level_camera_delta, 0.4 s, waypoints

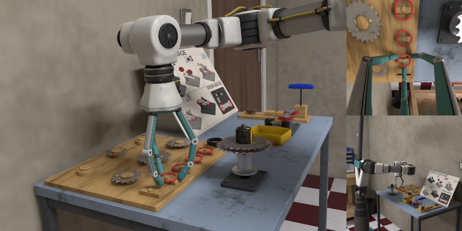R -34 293 684, 0 100 0, 49 0 -87, 39, tips 0 -26 199, 23 13 199, -22 13 199. Camera 322, -2 23 97, 100 7 0

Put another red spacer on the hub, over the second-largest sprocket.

R537416503504496530485t500504499i495497498m505497498
